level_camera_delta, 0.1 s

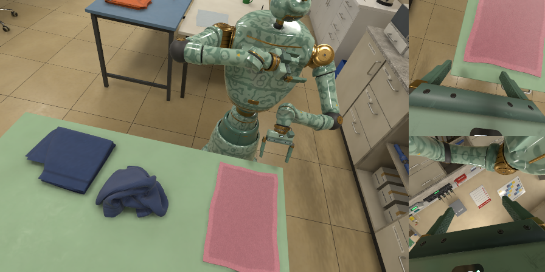R 455 504 873, 96 17 21, -14 -34 93, 110. L 449 873 700, -8 82 -56, -99 2 16, 110. Base. Camera 1756, 10 74 67, 99 -14 0

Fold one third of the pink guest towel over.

R504473476560521479500 L500500500 B500500500
